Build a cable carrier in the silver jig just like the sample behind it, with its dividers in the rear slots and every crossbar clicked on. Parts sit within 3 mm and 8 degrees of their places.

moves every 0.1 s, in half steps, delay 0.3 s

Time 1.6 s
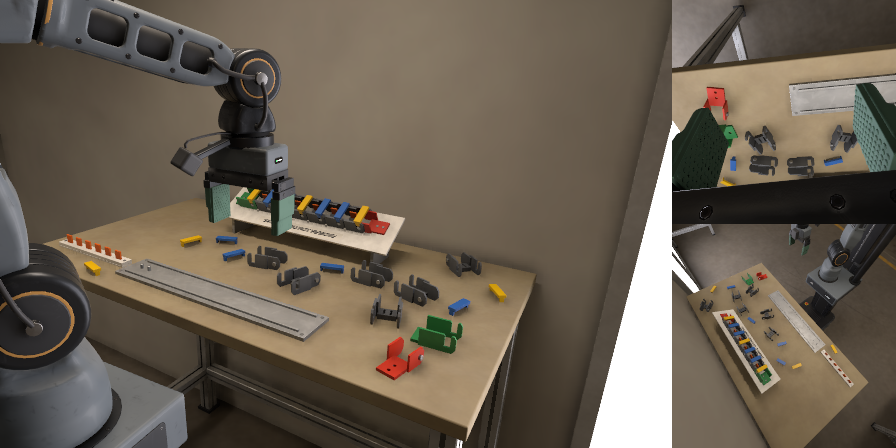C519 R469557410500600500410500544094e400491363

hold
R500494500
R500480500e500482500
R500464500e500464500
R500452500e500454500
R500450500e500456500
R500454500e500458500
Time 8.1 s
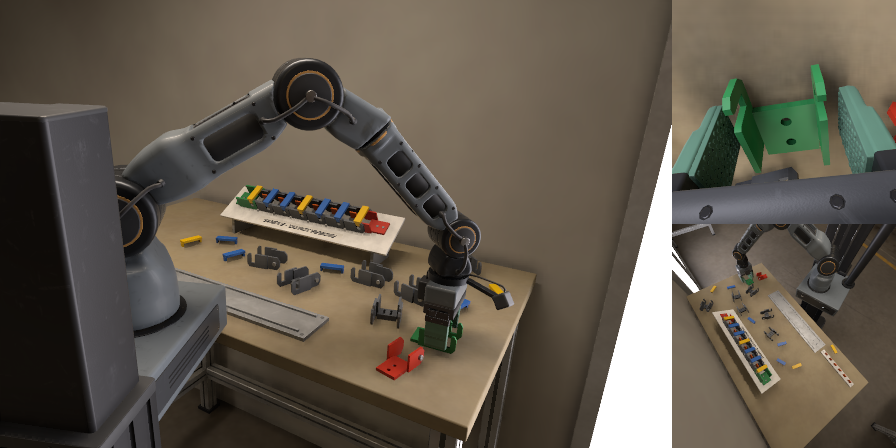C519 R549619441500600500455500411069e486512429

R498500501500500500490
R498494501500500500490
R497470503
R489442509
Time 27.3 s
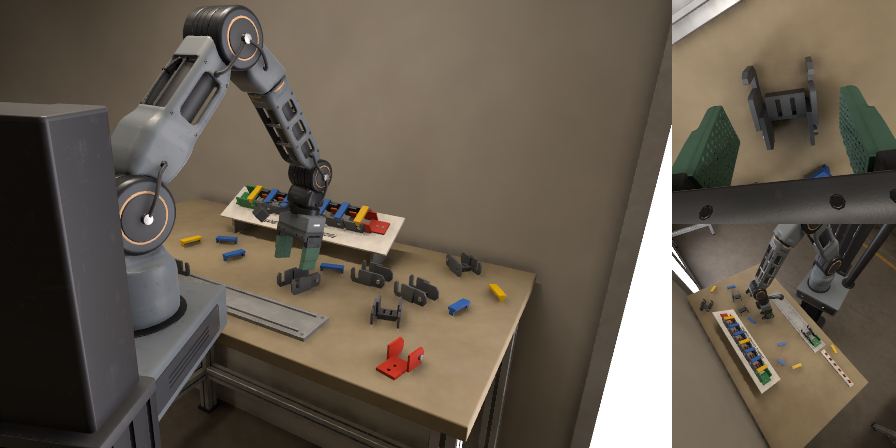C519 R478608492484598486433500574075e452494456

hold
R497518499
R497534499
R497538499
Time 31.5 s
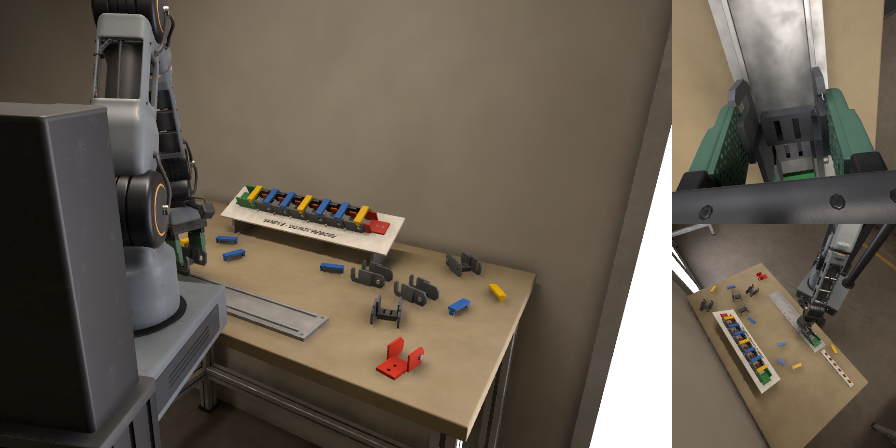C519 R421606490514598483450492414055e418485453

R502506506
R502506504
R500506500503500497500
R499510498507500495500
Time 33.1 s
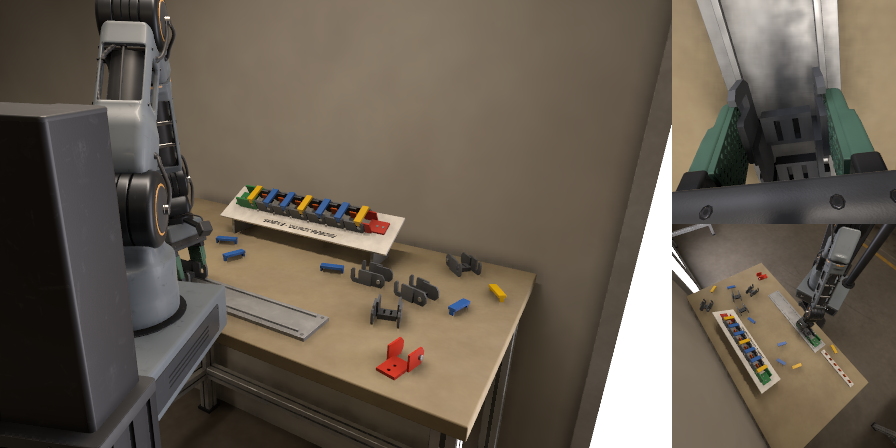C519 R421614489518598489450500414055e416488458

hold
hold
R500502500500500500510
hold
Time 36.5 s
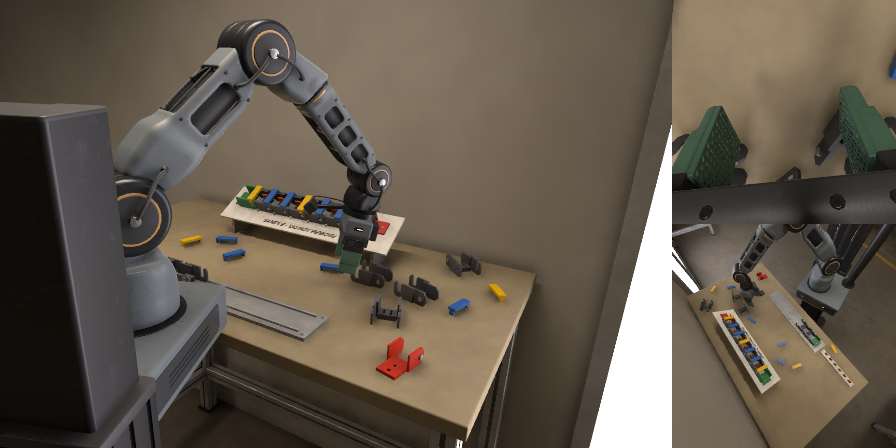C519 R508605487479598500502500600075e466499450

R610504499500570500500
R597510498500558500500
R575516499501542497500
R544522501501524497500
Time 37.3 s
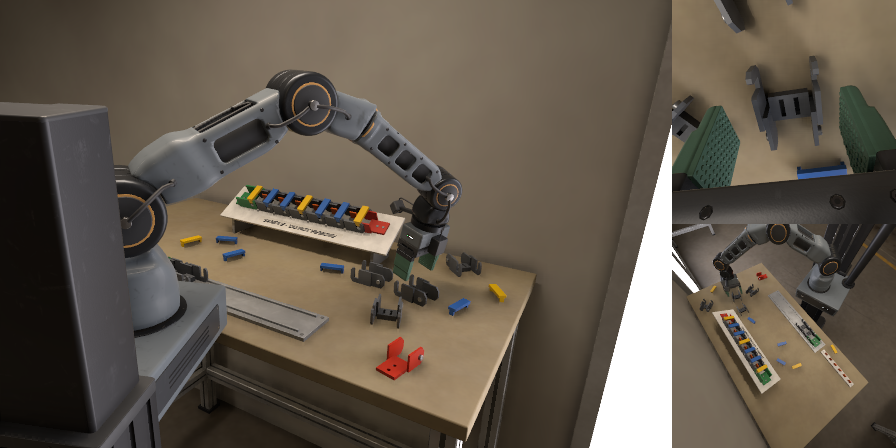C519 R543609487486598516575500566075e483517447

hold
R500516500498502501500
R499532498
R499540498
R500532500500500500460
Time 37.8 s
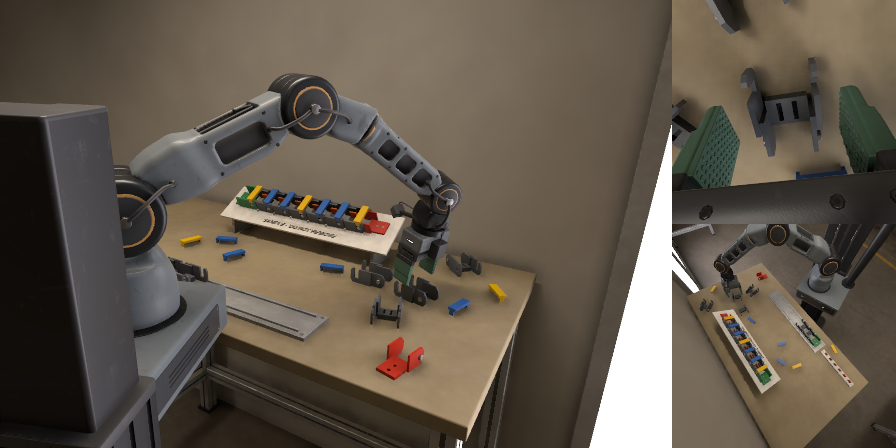C519 R543611487486598516575500567075e484518448

R500520500500500500460
R500506500500500500460
hold
R500500500500500500460
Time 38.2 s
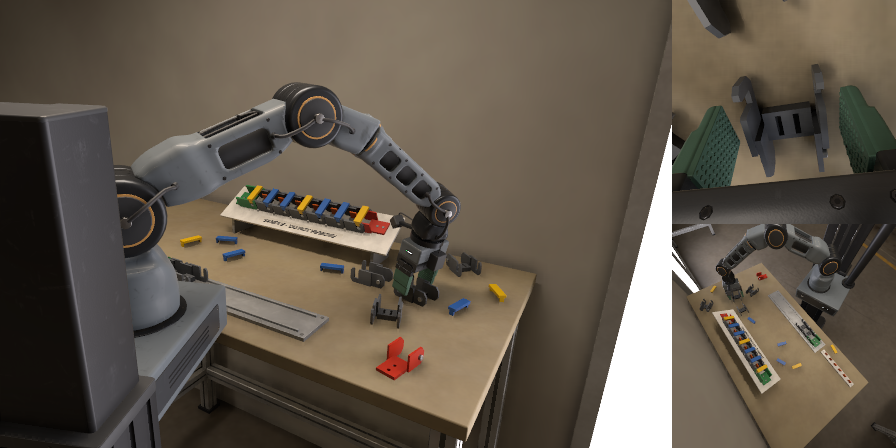C519 R543617487486598515575501566075e486523448

R500500500500500500460
R500500500500500500490
R500500500500500500490
R500496500500498500490
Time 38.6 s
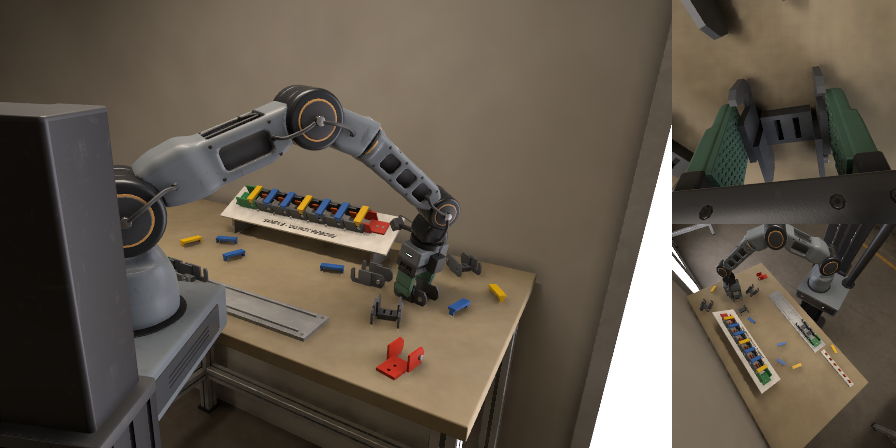C519 R543618487486598515575501566056e486523449

R496470500502490499500
R487442499501476497500
R454428498501454497500
R420436496500434500500
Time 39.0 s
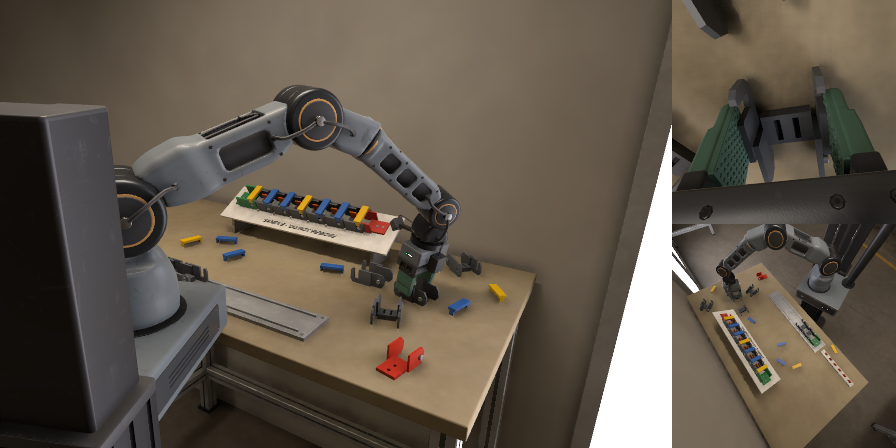C519 R543618487486598515574501567055e486523448

R403456495500422500500
R400480494500420500500
R404496494501418502500
R407498496501418502500
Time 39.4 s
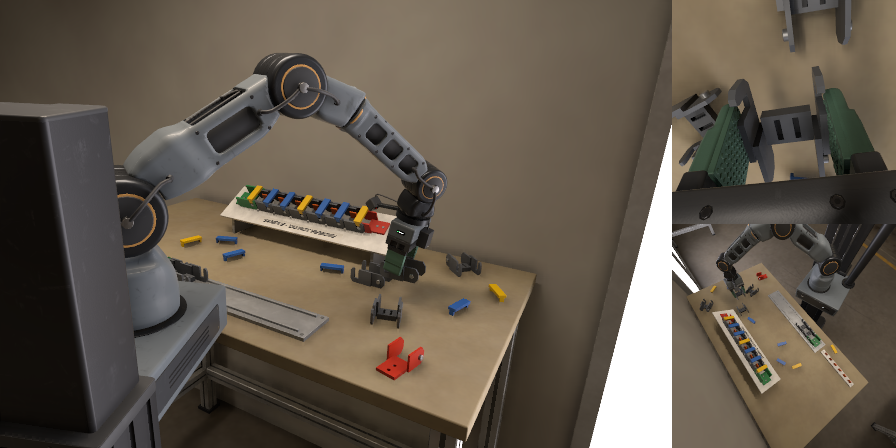C519 R531604486483598510545499589055e479511448

R412498496501418502500
R416496496501418502500
R420498496501418502500
R422498496501418502500
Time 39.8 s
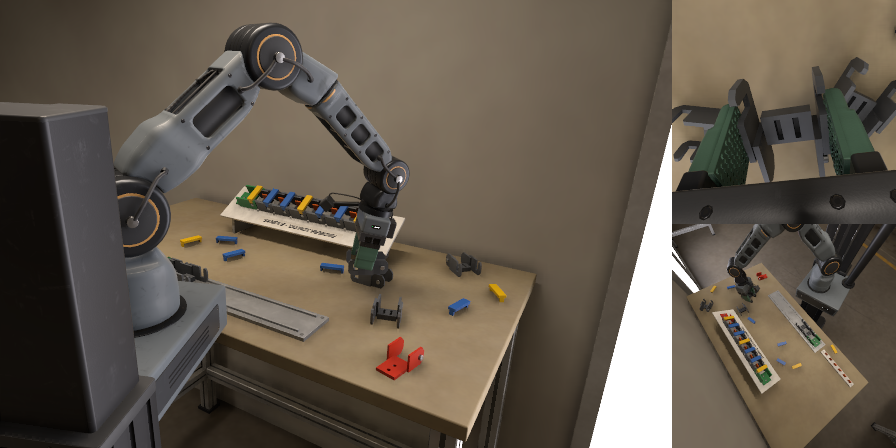C519 R512603485480598499488498599055e469501448

R424498495501420502500
R422496496501420502500
R422496496501420502500
R424496495501420502500
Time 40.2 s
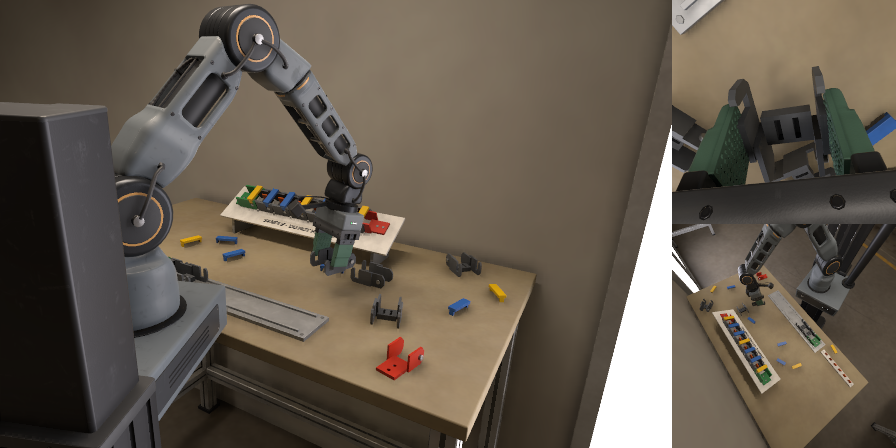C519 R497602484482598490440497580055e459494450

R425498497501420502500
R422496496499420503500
R419496497499420503500
R417496498499420503500
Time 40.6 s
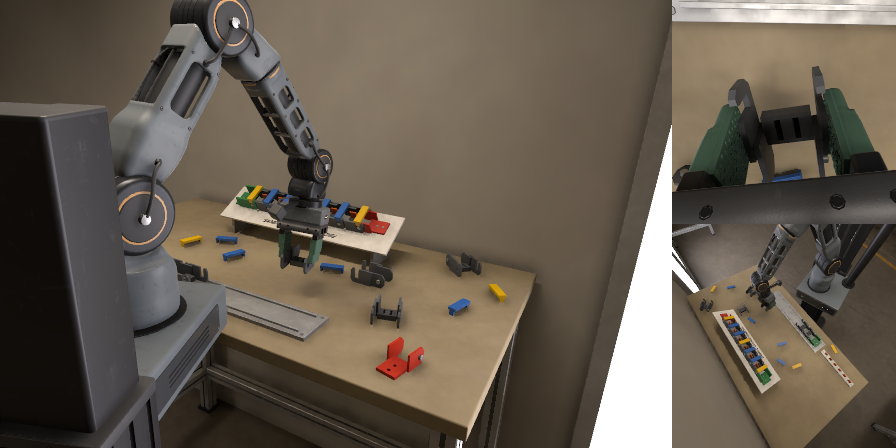C519 R479601483491598481403496525055e449489450

R412496498499420503500
R408496497499422503500
R400498499499422503500
R395500498499426503500
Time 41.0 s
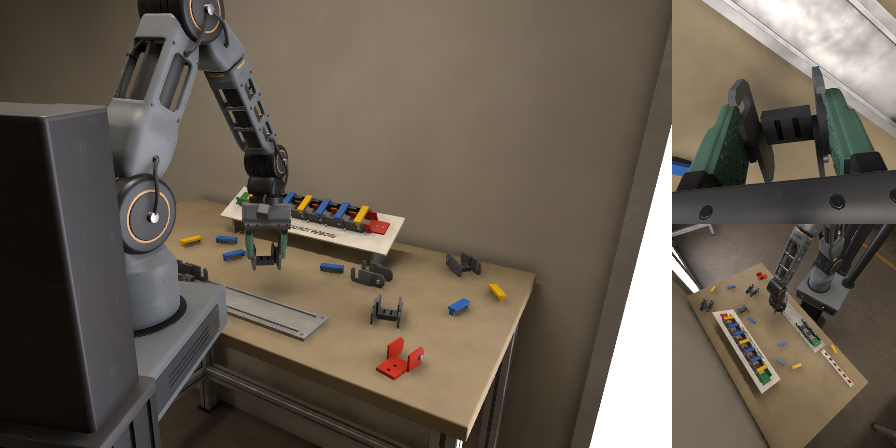C519 R461601483502598478406495467055e438485448

R406508498499440503500
R426516499499456503500
R459524500499476503500
R485526500
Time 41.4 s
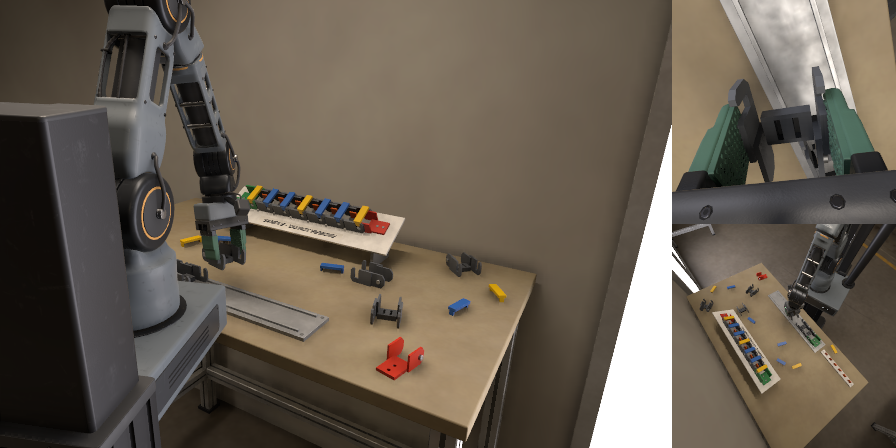C519 R443600483512597481433493426055e427482445

R498518501
hold
hold
hold
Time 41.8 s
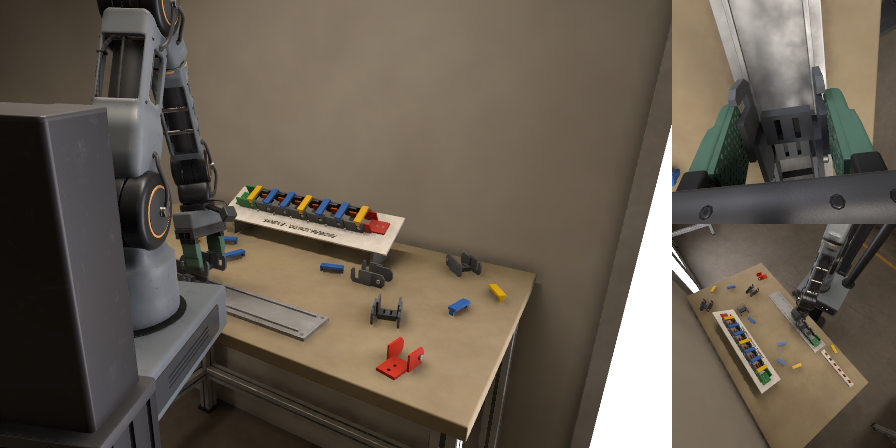C519 R433605482514597483450492414055e423483448

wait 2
R500504500
R500508500502502499500
R501510502
R503508503
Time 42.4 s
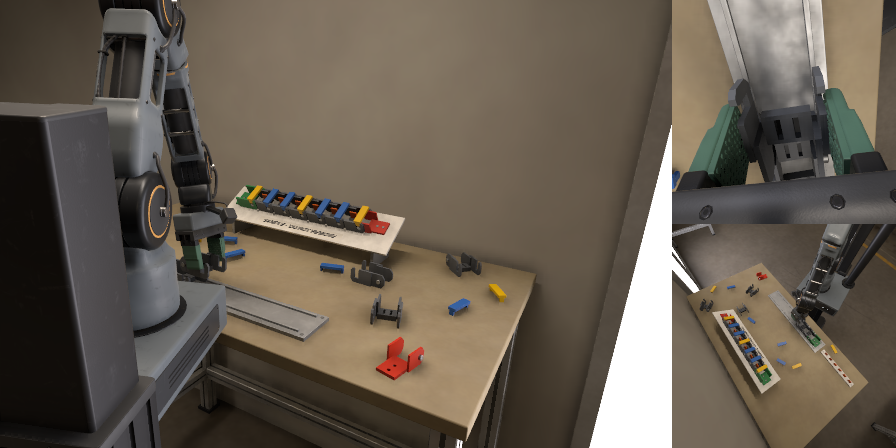C519 R433606482514598483450492414055e423483449

R504506505
R502506504502502499500
R500506500504502498500
R499510498507500495500
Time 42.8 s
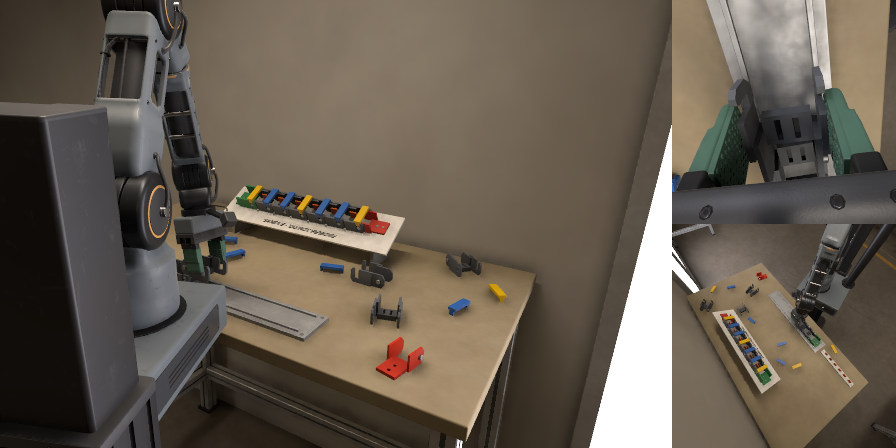C519 R433607483514598483449493414055e423484451

R497512499508500494500
R497512499507500497500
R496514500506500498500
R496516502
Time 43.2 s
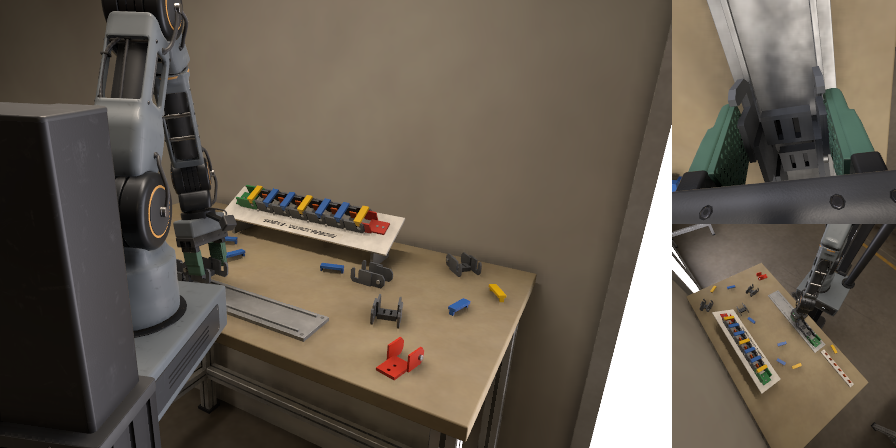C519 R434609483516598487448497414055e423484451

R500514500499500498500
R502512499
R500512500
R500510500
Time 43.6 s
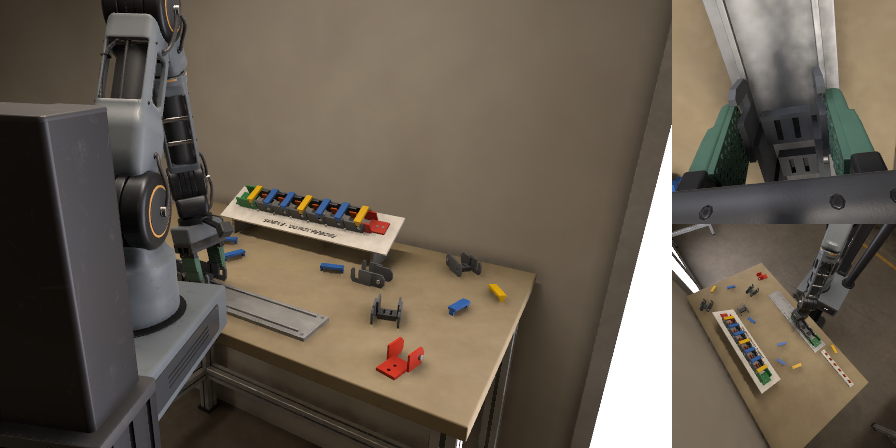C519 R433611483518598490448501415055e422485452

R501510502
R501512502
R501512502
R500510500
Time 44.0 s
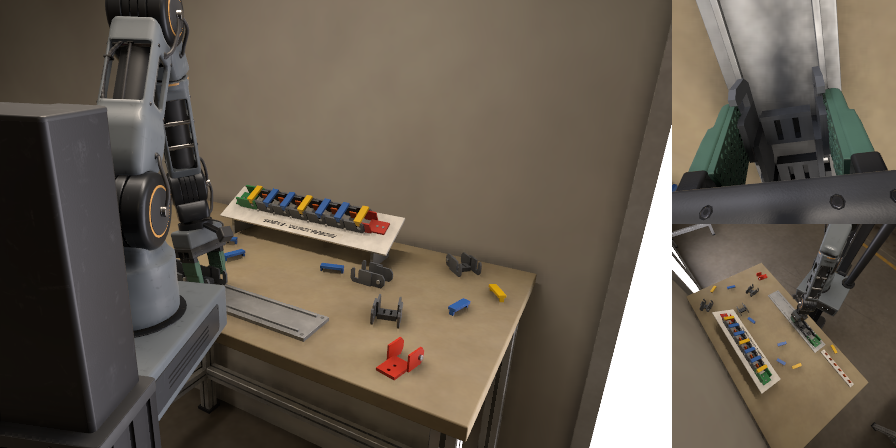C519 R433614482518598490448501414055e422486455

hold
hold
hold
R500504500
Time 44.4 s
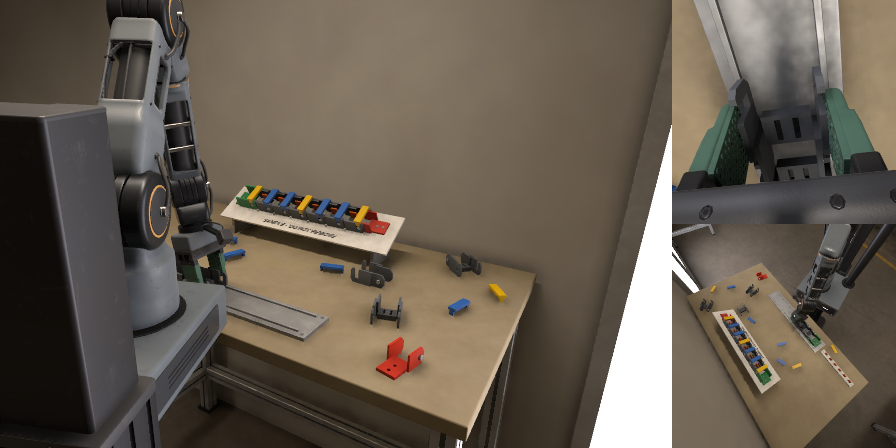C519 R433615482518598491448502414055e422487456

R500500500
R500494500498498501500
R499492498
R499494498
R500500500
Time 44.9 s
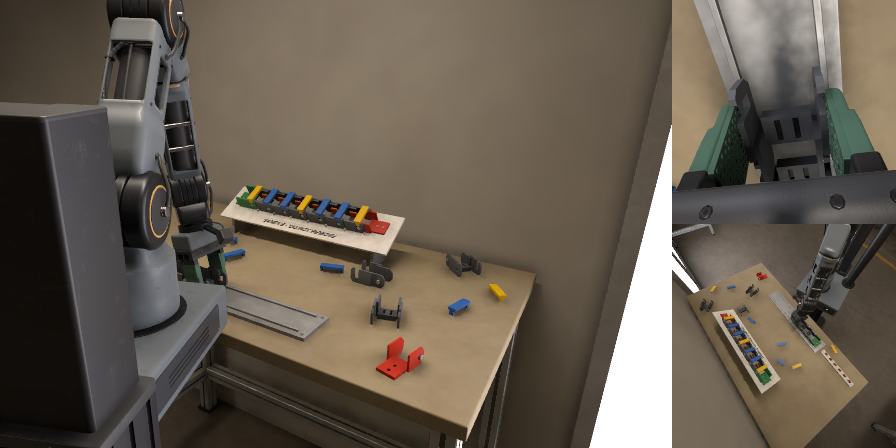C519 R433615482518598490448501414055e422487456

R501506502
R500510500
R500510500
R500508500
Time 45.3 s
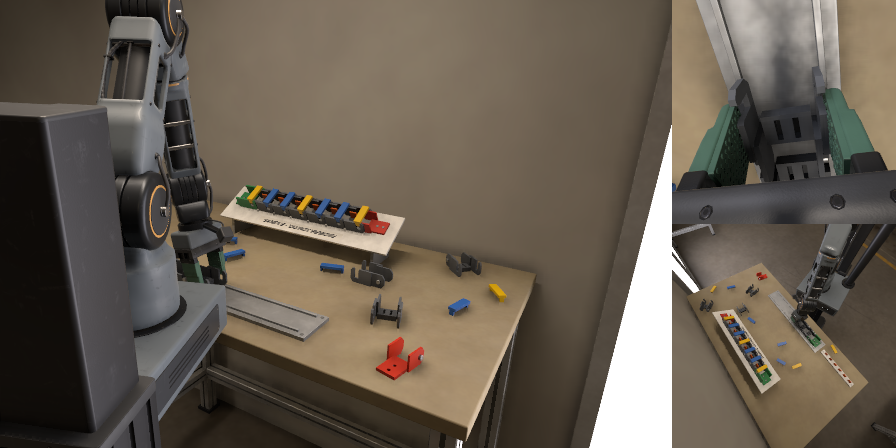C519 R433614482518598490449501414055e422486455

hold
R500502500
hold
hold
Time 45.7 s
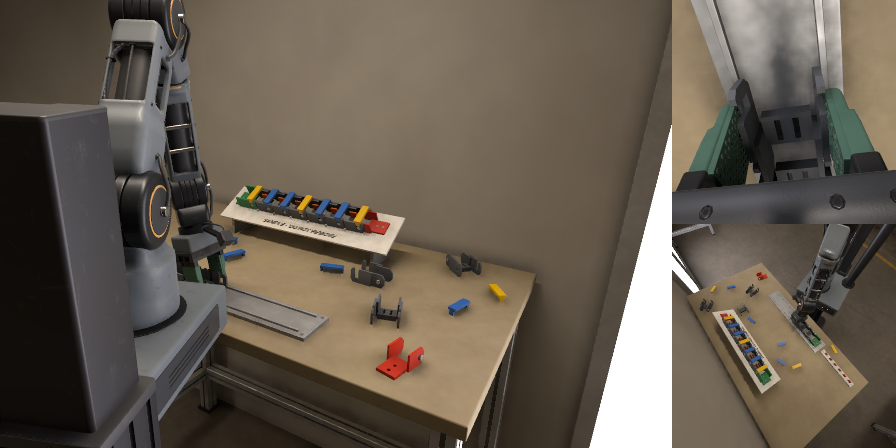C519 R433616482518598490449501414055e422487457

R500500500
hold
hold
hold
R500500500500500500510
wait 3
R500492500
R500470500
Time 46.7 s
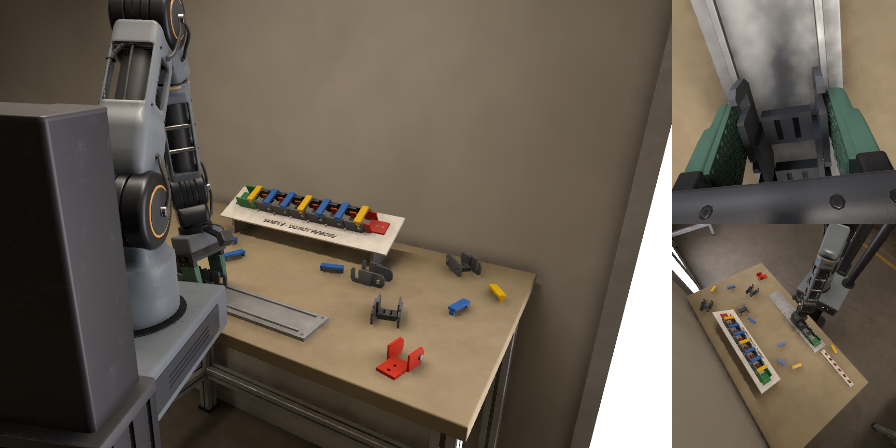C519 R433616482518598490449501414060e422487457

R512452497500502500510
R545452488500512500500
R580466479498524501500
R608482474498536501500
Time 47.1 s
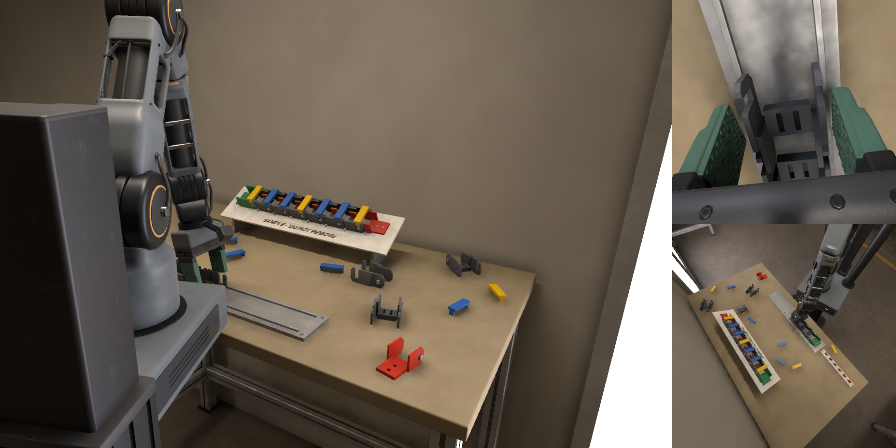C519 R433612482518598490449501414070e422486455

R622494471500544500500
R628498468499550498500
R628498468499554498500
R628498468499558498500
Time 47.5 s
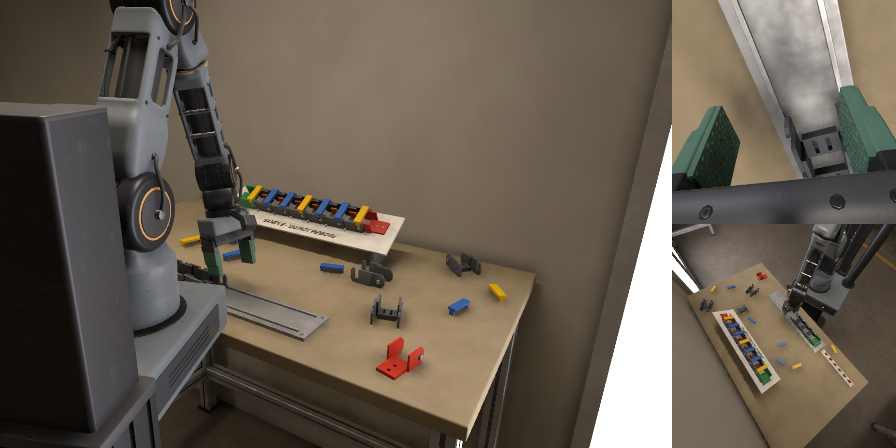C519 R447606479515598487436500423075e429482446

R629500468499560498500
R628500468499560498500
R628500470499558498500
R628500470497556499500
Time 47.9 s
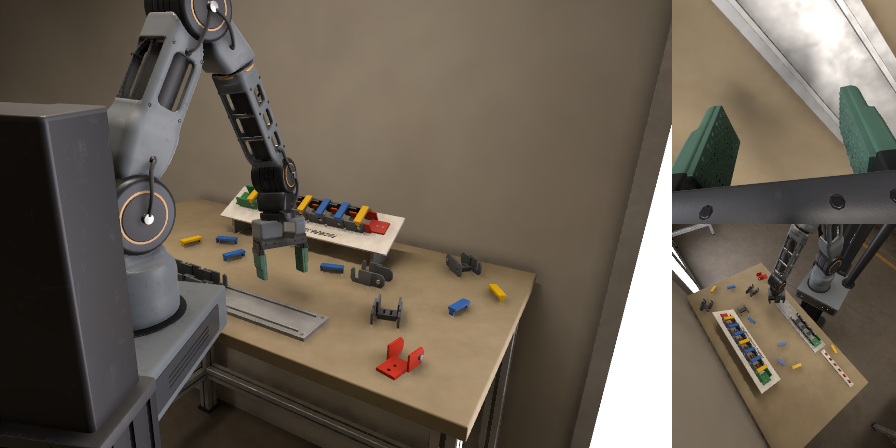C519 R473605472509598482412500452075e442484445

R626500469497552499500
R620502471499546498500
R608506474499538498500
R589514480499526498500
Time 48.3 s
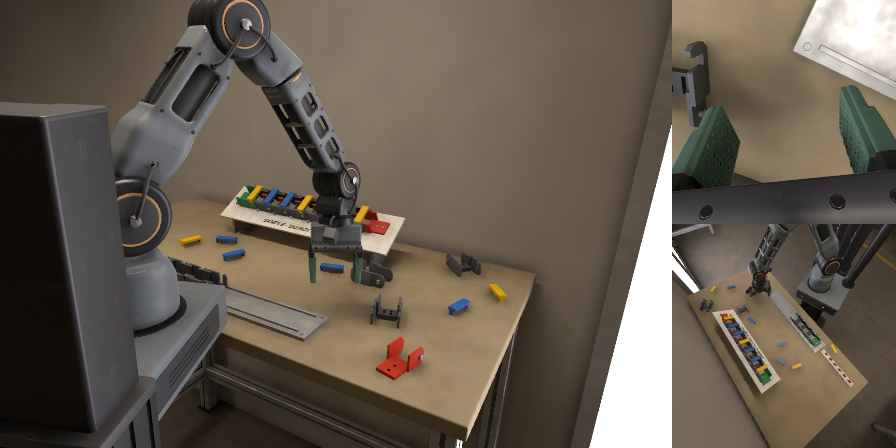C519 R503605465500598479400499497075e457490444

R564520486499516498500
R532524493499508498500
R510524498
hold
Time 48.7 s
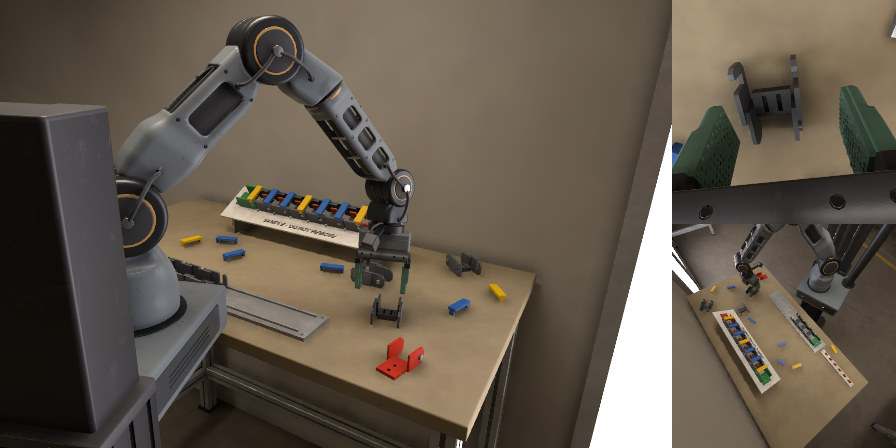C519 R524607460495598480402500521075e470498442

hold
hold
R498518501
R497534499503502501500
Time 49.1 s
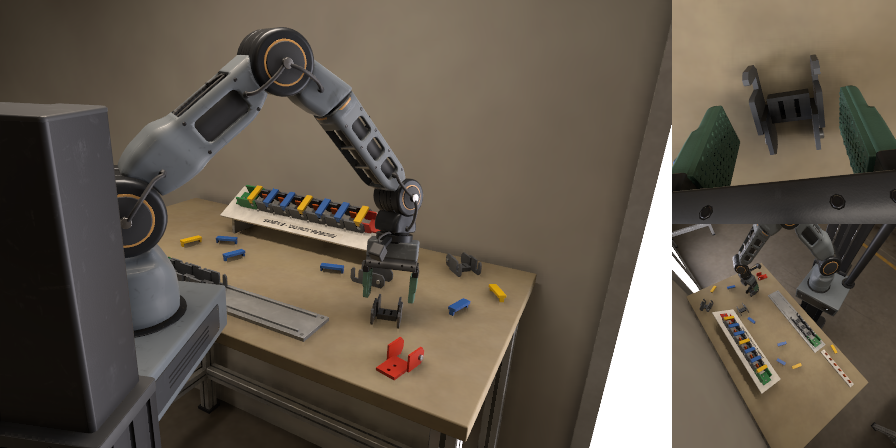C519 R526610459495598479403500523075e474502443

R497540499
R500532500500500500460
R500520500499500498460
R500506500500500500460
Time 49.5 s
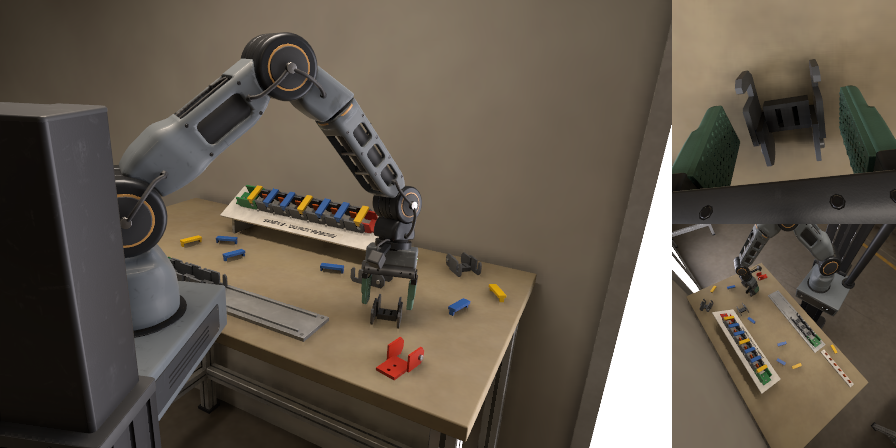C519 R526615459495598480403500524075e475504443

R497500499500500500500
hold
R500500500500500500460
R502500499500500500460
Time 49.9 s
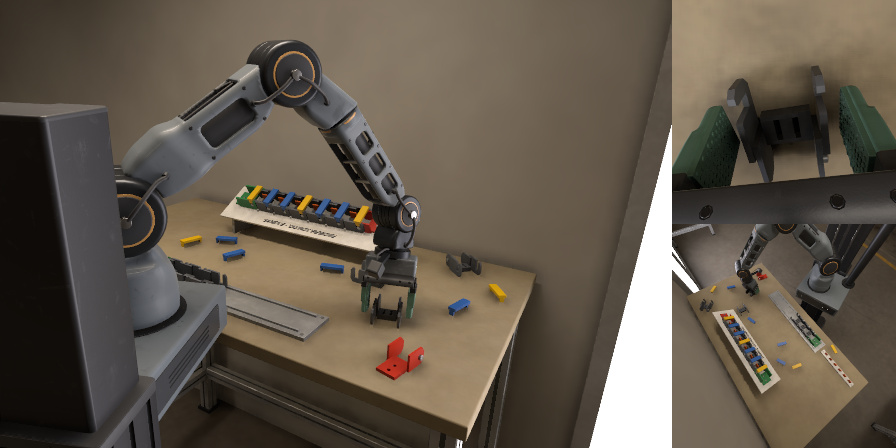C519 R526618459495598480403500523075e477506444

R500500500500500500490
R496496502500500500490
R484478504500494500490
R466460506500486500500
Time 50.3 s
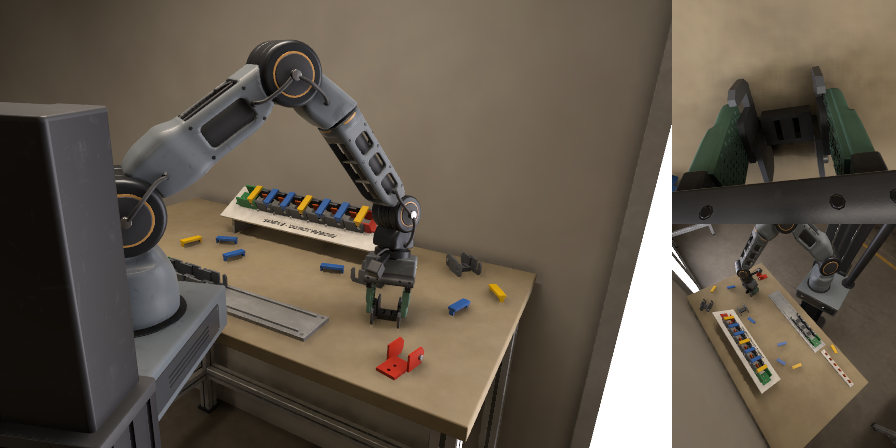C519 R526618459495598480403500523056e477506444

R426456514501472502500
R388466523500456504500
R368474527500442504500
R364478527500434504500
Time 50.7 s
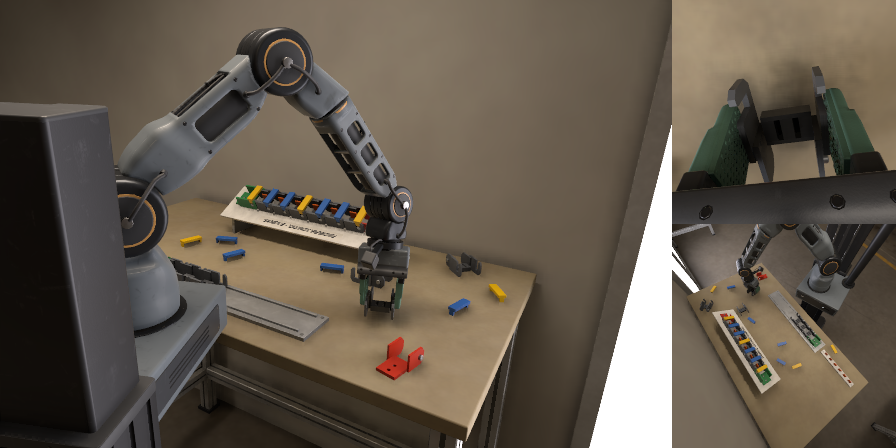C519 R521613460497598480401500517055e473502444

R364478527498430505500
R364478527498426505500
R364478527498426505500
R364480527498428505500
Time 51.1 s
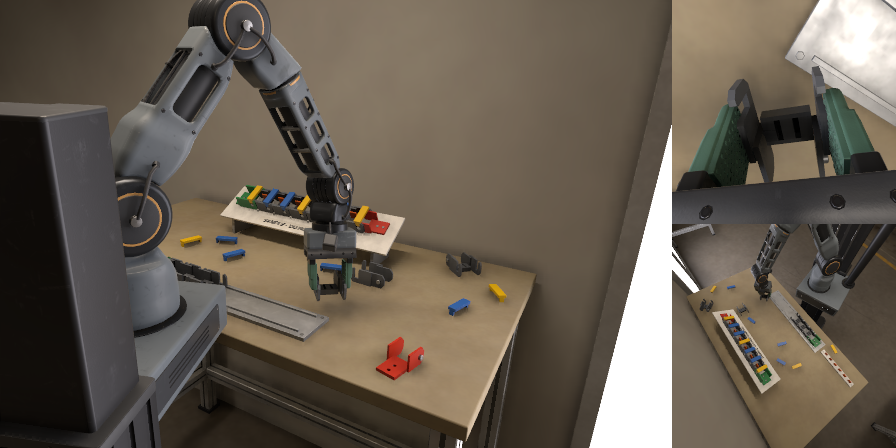C519 R497608465502598479402498481055e457490445

R368482527498438505500
R378486525497448503500
R396494520497460503500
R420506516497474503500
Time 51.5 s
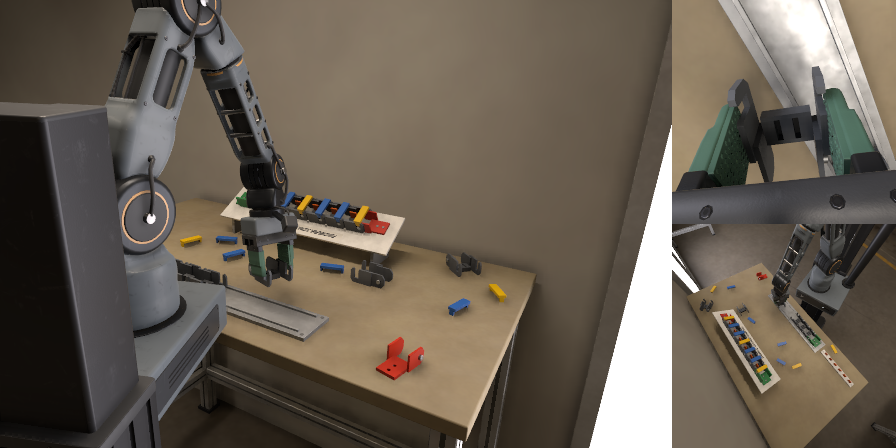C519 R469603471511598481425495434055e439482443

R454518510499486503500
R484524504
R498518501501500502500
hold
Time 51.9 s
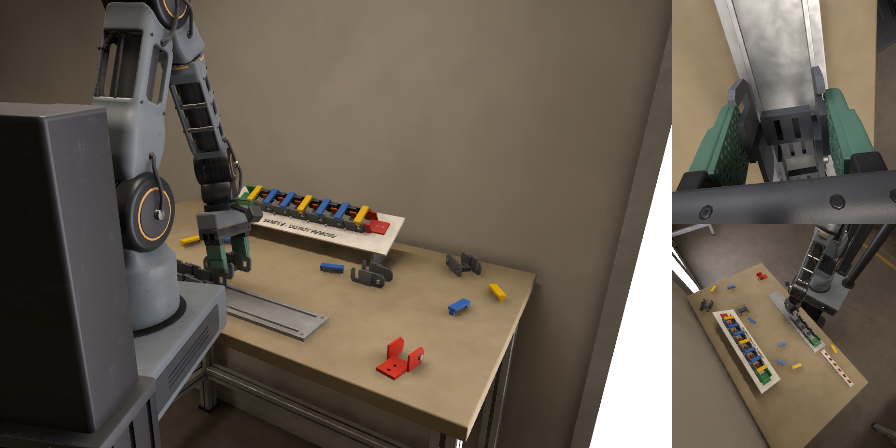C519 R446602475515597482449492414055e428480442

hold
hold
R500502500
R500508500
R499512498503502501500
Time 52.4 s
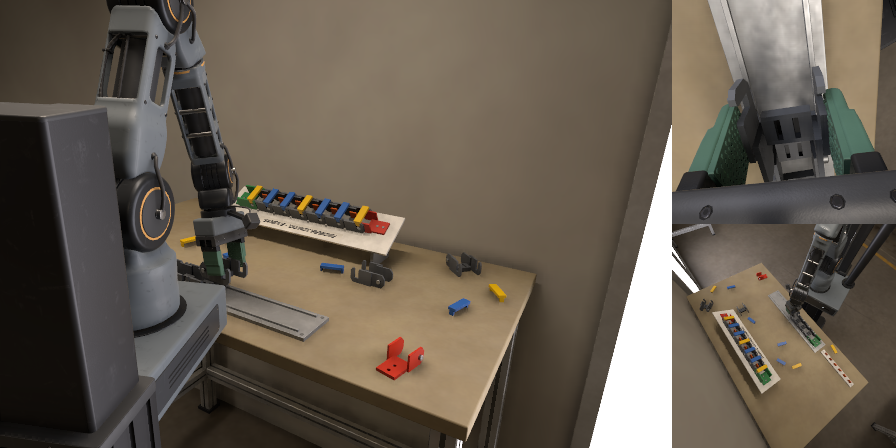C519 R445605475514598483450492414055e428482445

R501510502
R502506504
R502504506
R501506502
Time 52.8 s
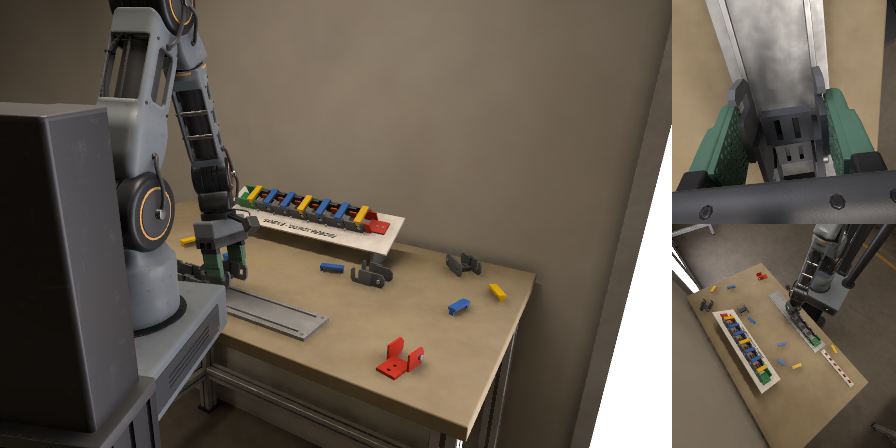C519 R445607475514598483449493414055e429482446

R500508500503500497500
R499510498507500495500
R498510496508500494500
R497512499507500495500
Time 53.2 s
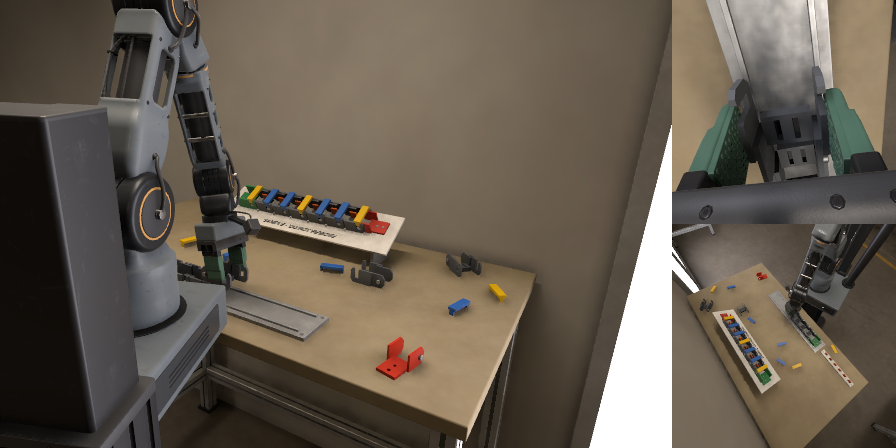C519 R445608476514598484449493414055e429483448

R498514501506500498500
R500512500
R499510498502502499500
R500512500
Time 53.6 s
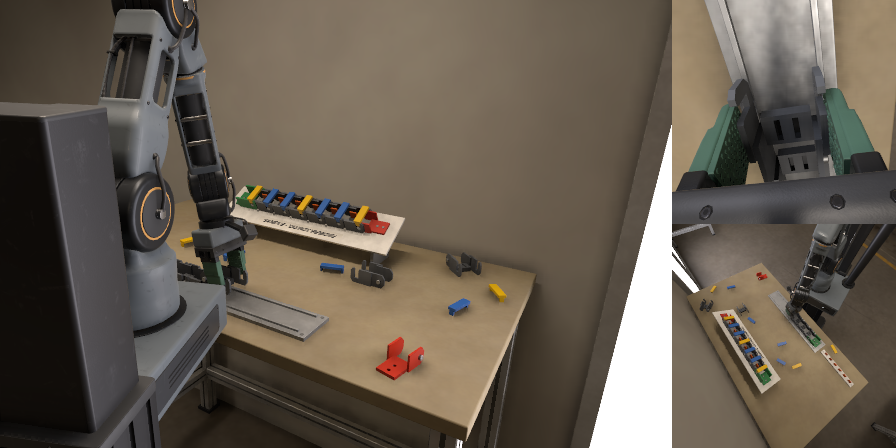C519 R445610475517598489449500414055e429483449

R500512500
R500510500
R500510500
R501512502
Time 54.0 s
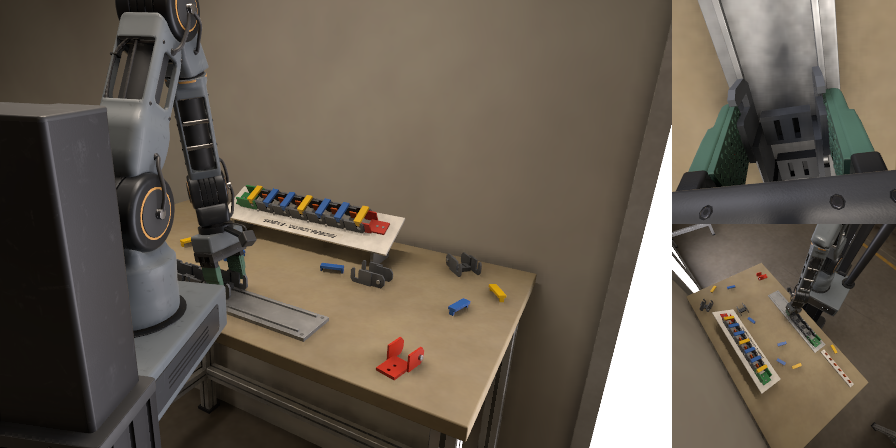C519 R445613475517598490448501414055e429484451

R501512502
R500508500
hold
hold
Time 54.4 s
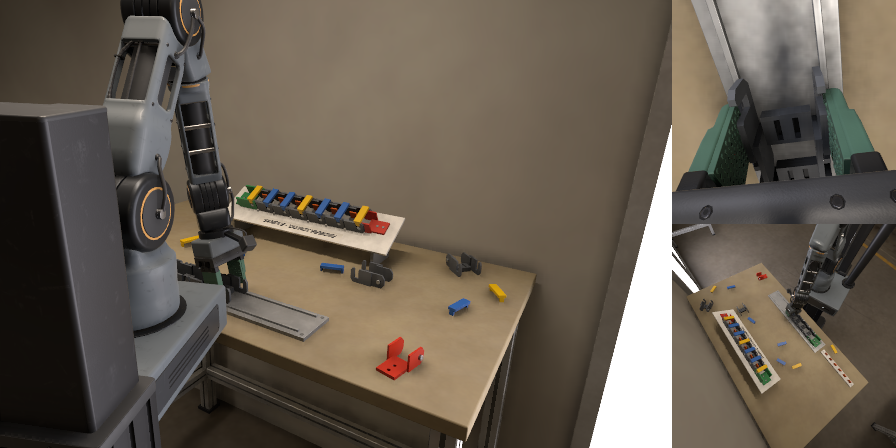C519 R445615475517598490448501414055e430486454

R500502500500500500510
hold
hold
hold
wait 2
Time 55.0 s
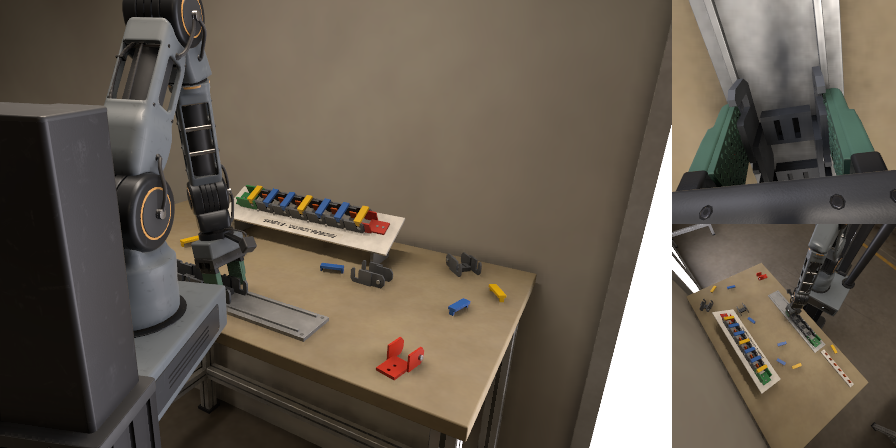C519 R445616475517598490448500414055e430486455

R502492499
R502472499
R500452500
R499446498
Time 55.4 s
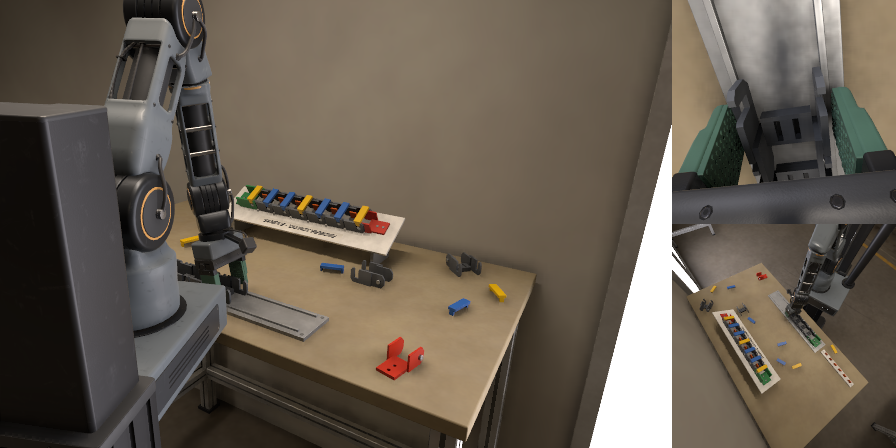C519 R445616475517598490448500414065e430487455

R504452500500504500529
R518472501500516500500
R532492504500526500500
R544502506498534501500
